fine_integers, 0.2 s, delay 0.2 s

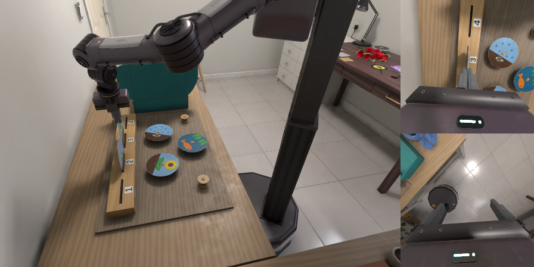R 389 -475 399, 0 0 -100, 0 -100 0, 110. L 530 382 159, 12 -17 -98, -81 -58 0, 0. Base. Camera -32 921 637, 31 -73 -60, -92 -39 0
38941,-47454,39918,-31402,-1,31,11000,52967,38235,15936,26919,-13881,2821,34,0,0,0

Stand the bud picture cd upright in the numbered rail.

38955,-47476,39915,-31406,1,14,11000,52936,37955,15504,26893,-14032,2894,7,9,2,1
